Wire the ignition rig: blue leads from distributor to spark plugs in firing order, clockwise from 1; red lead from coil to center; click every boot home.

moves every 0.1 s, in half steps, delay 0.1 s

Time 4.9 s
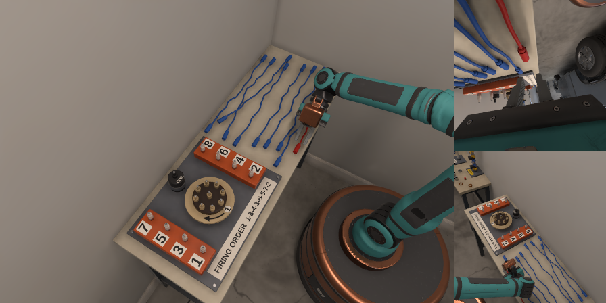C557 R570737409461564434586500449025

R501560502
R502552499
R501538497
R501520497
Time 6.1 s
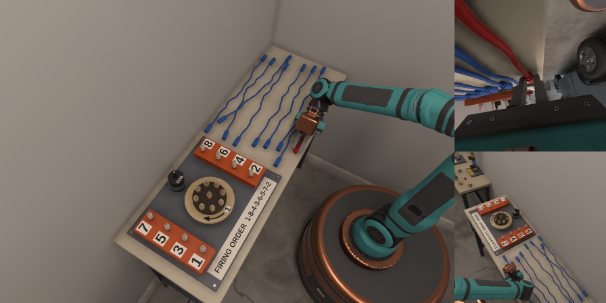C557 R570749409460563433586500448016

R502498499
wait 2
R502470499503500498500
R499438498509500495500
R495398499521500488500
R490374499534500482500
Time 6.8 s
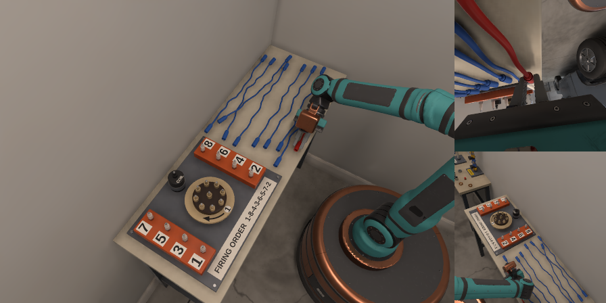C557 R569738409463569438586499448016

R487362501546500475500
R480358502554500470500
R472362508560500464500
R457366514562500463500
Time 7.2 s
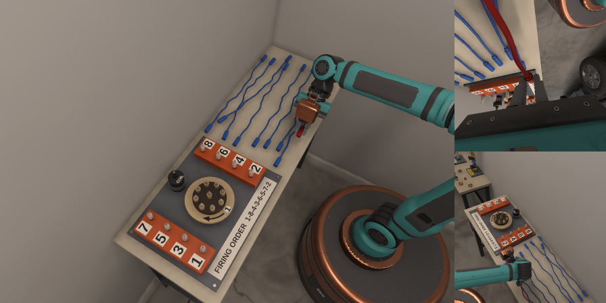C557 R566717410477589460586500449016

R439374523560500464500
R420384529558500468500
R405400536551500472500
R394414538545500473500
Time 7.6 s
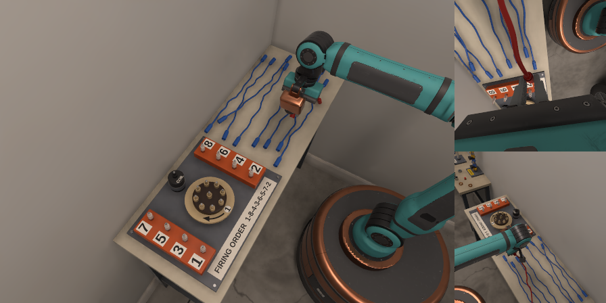C557 R554696415496600494586500449016

R390430538538500477500
R387442533533500480500
R387456526527500483500
R385468518524500486500
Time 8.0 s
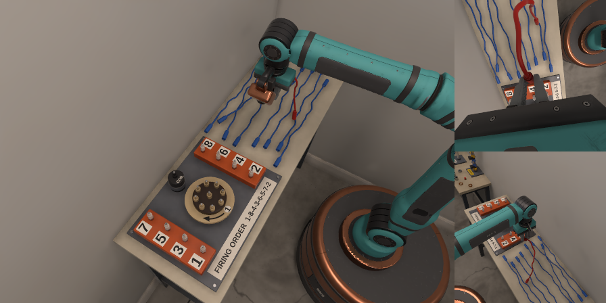C557 R534685421509598515586500448016

R381482509521498488500
R377494497517498490500
R375506482514498492500
R372520465513498495500
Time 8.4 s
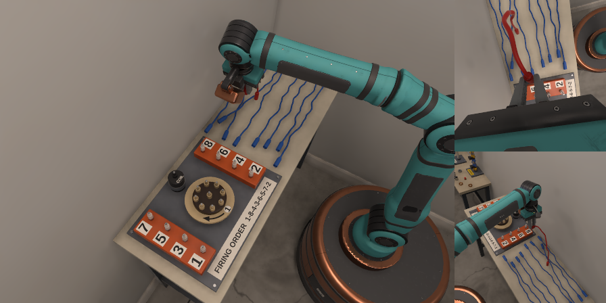C557 R512683421516595525586499449016

R377536443513498495500
R387548423514496492500
R402560405516494491500
R415566394516490491500
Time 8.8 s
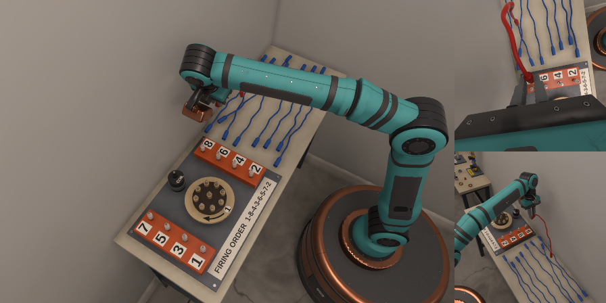C557 R489693407520591535587499451016

R425572389518488492500
R429572391522488490500
R428574393526486489500
R426574396527484487500
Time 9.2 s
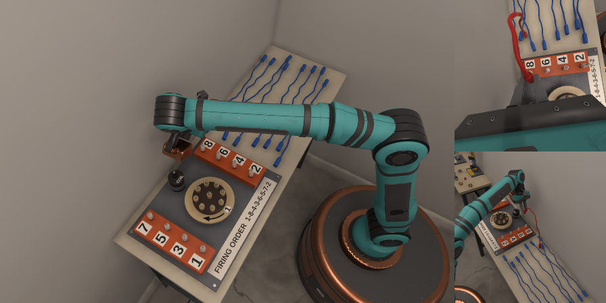C557 R478704390522586547590500457016

R424564401525486488500
R424552409520488491500
R436540429514494496500
R450532451
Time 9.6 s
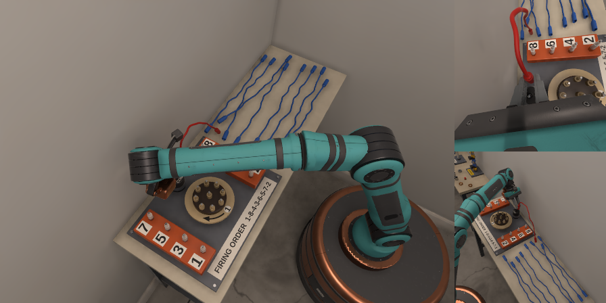C557 R464715374523577559593500464016

R471526475
R487520490
R497514497
R502504499
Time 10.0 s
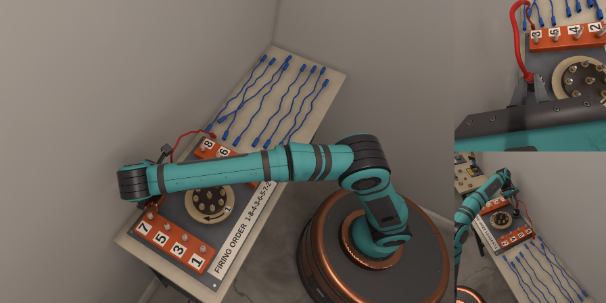C557 R460719370523577560593500464016

hold
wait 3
R501498504
R502498506
hold
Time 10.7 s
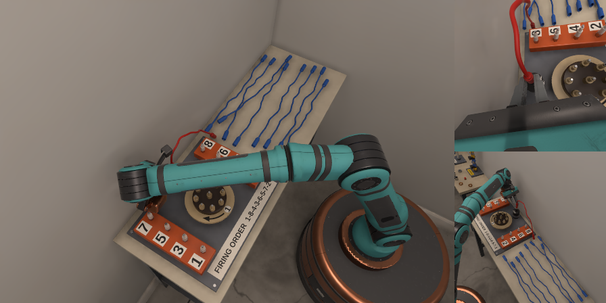C557 R460719371523577560593500464016

R503496503
hold
hold
hold
R503500501
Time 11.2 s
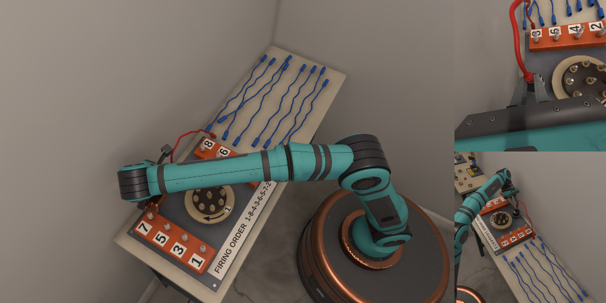C557 R460719371523577560593500464016

R503504501
R503508501
R503510501
R503510501
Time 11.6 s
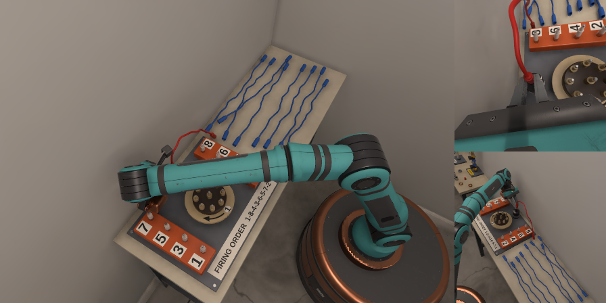C557 R461721371523577560593500464016

R503510501500498500500
R501510502
R501510502
R501510502
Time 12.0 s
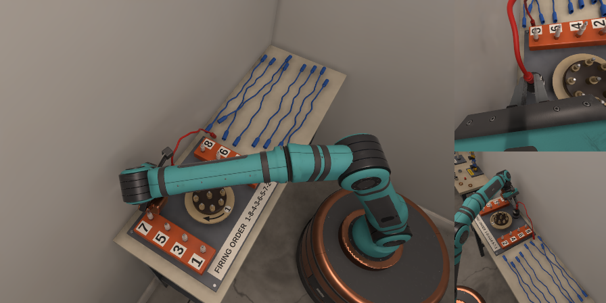C557 R460723371523577560594500465016

R503510501
R503510501
R505510502
R505512502
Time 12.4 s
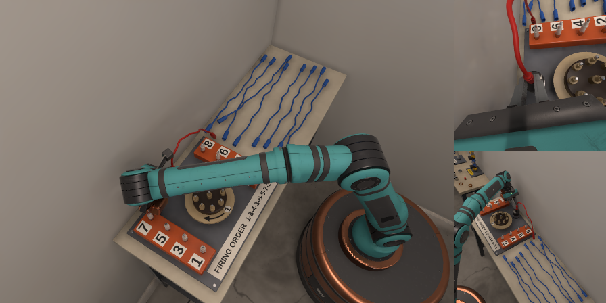C557 R460725371522576560594501465016

R506512504
R506516504
R506518504
R507520506
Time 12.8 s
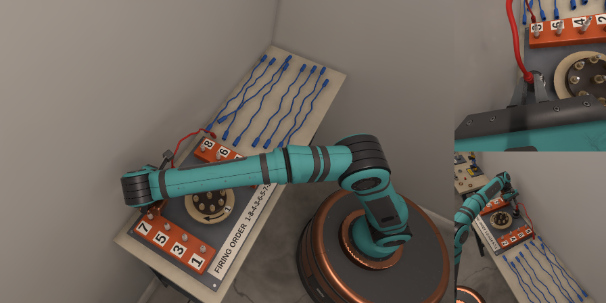C557 R460727371522576561594501465016

R507518506
R507522506
hold
hold
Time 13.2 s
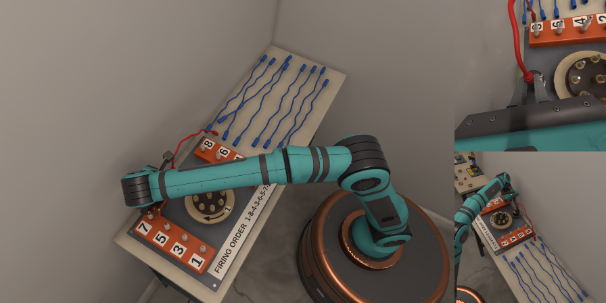C557 R460727371522576561594501465016

R505510502
R503498501
R503494501
R504492500
hold
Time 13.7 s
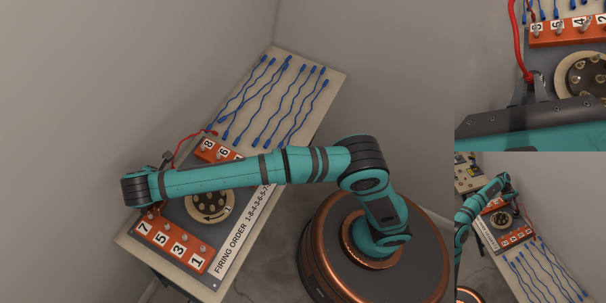C557 R460727371523576560593500464016

hold
R503496501
hold
hold
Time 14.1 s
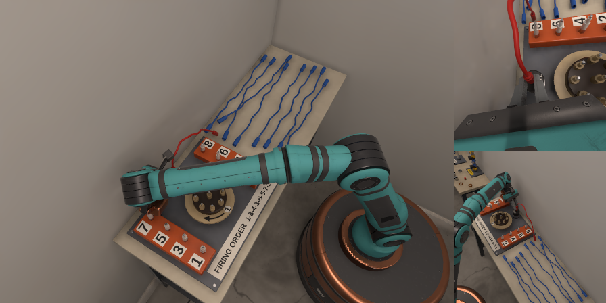C557 R460727371522577560594500465016

hold
hold
R503496501500500500510
R503496501500500500508
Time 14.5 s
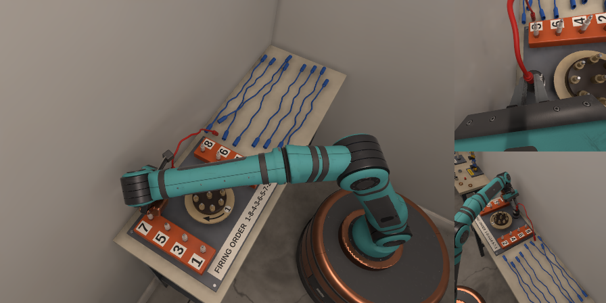C557 R460727371523577560594500465017

hold
hold
R498488490
R491468471
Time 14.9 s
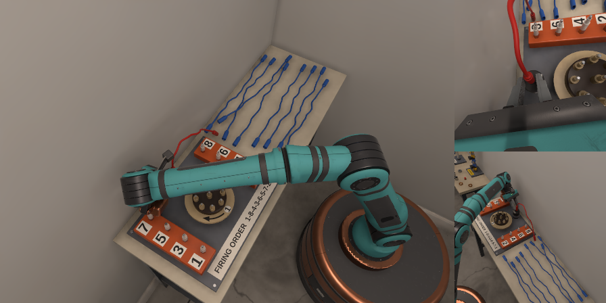C557 R460726371523577560594500465024

R488452456498502501500
R489448449496502501500
R506456464489504504500
R533466485478504509500
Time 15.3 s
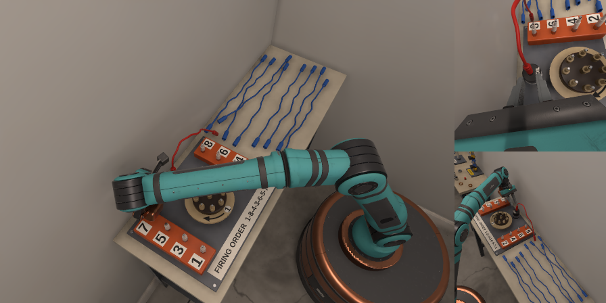C557 R458719362523578558593500464024

R559478509468508512500
R575486526463508515500
R579494539459510517500
R579496547457510521500
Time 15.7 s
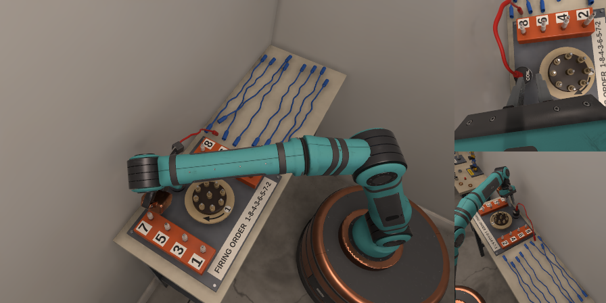C557 R469716365518590540591500460024

R580496557451512524500
R579494567448514526500
R576498579445516529500
R571502592443518533500
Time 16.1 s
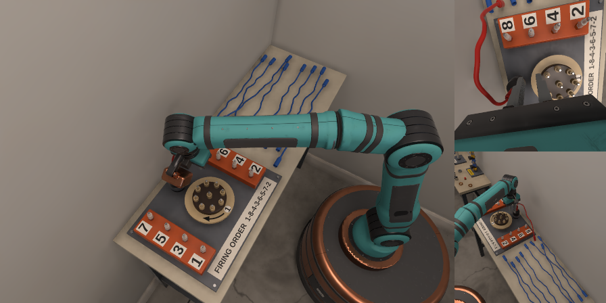C557 R483716376506599510588500452024

R562508603442520536500
R552514611445520536500
R537520616447520540500
R523526622452520546500
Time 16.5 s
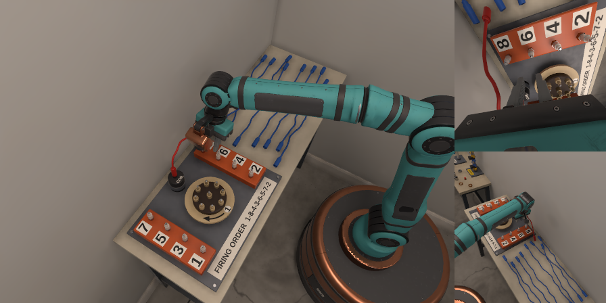C557 R492718395483596477582500442024

R507528625458520554500
R494530625464518562500
R482536620474516563500
R475550612480514560500
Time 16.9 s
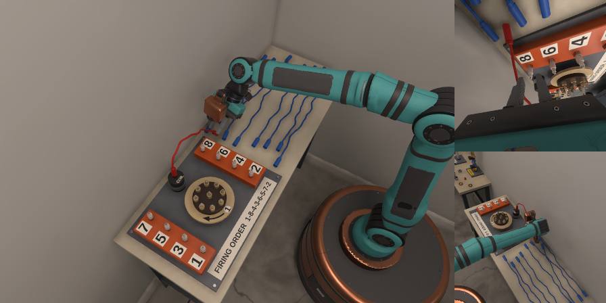C557 R492724417449576459573512432024

R474558590488510546500
R478562561494506531500
R487550531498502517500
R492536512
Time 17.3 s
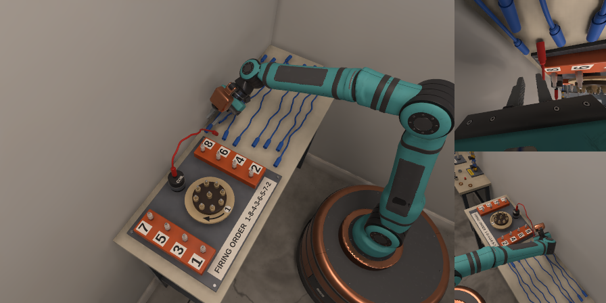C557 R488735430432560458565524428024

R497520503
hold
hold
hold
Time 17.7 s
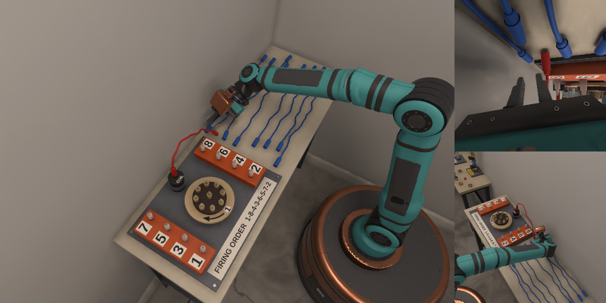C557 R487737431432560458565524428024

hold
hold
hold
R501496496
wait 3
R497518500
R493538505
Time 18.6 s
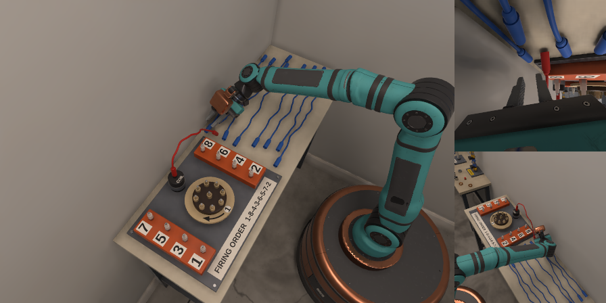C557 R487737430432560458565524428024

R490552508500502500500
R490548508
R494534503
R496522502
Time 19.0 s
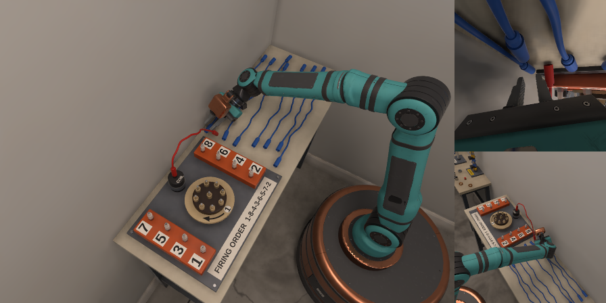C557 R485746432431560458565524428024

R500510500
R500502500500500500496
hold
R501498499500500500480
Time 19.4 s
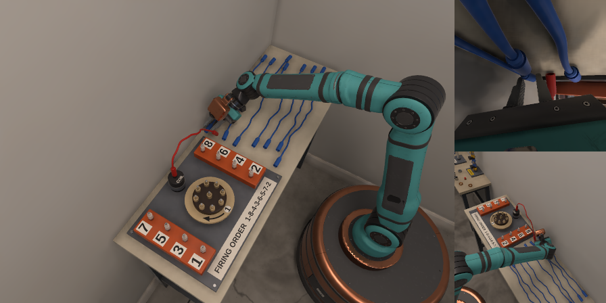C557 R485748432431560458565524428020

hold
hold
hold
R509472490501498496500
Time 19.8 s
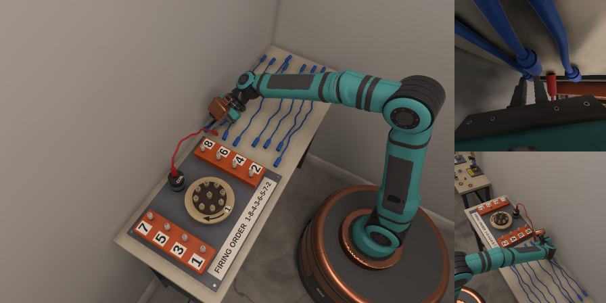C557 R485748432431560458565524428015

R516444479504496490500
R530414460511490475500
R540406445518486460500
R543414433526480447500
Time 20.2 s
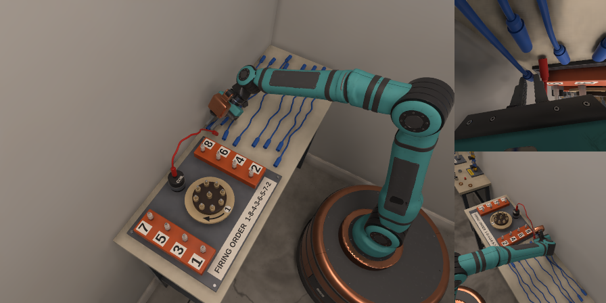C557 R489737427441569459571519432015

R544428427532476441500
R539440417542470439500
R531446407551464439500
R517454395558462447500
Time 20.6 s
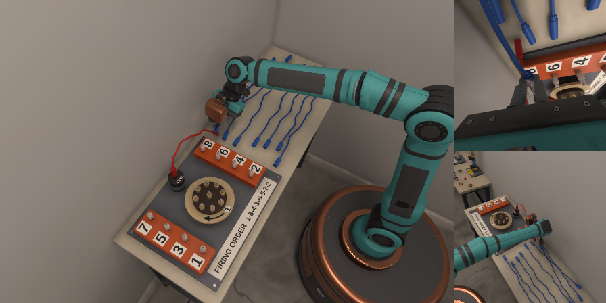C557 R496726413476593471585506448015

R504462387563462457500
R493470384564462467500
R486476381565460475500
R477482378563460480500
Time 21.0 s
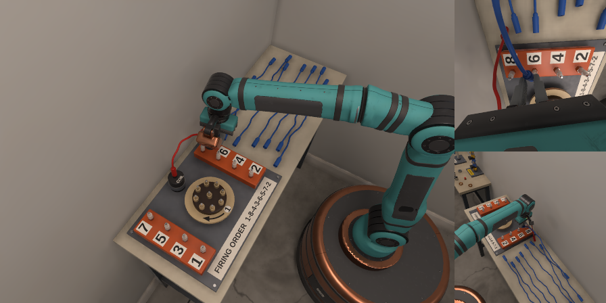C557 R495720394501600507595501470015

R473486374560458485500
R470488367558456492500
R468490364554454497500
R469492359548456501500
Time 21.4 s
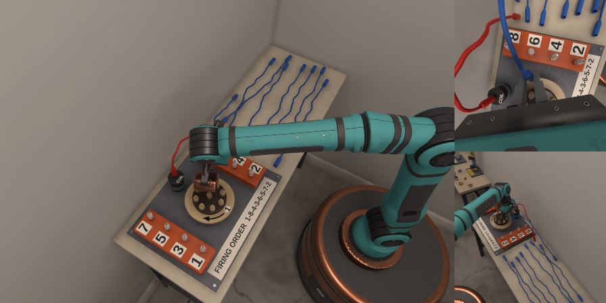C557 R490719371501591542600500496015

R471494361540458503500
R474498381532464503500
R478500412524472504500
R479500466516482502500
